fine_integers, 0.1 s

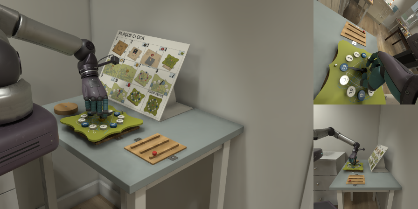R 463 114 48, 0 -1 -100, -47 -88 1, 12, tips 17 28 106, 18 66 108, 7 43 74, -10 40 66, -22 39 60. Base. Camera -263 -646 507, 75 55 -37, 59 -81 2
46260,11415,4831,30413,-7594,-25,1205,1713,2761,10641,1776,6623,10803,660,4309,7402,-1004,3984,6609,-2155,3878,5987,0,0,0

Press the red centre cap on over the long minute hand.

46083,10466,6262,30415,-7594,-21,1265,1697,2743,10647,1774,6616,10807,660,4308,7410,-1010,3982,6598,-2129,3875,5999,3,-18,-2
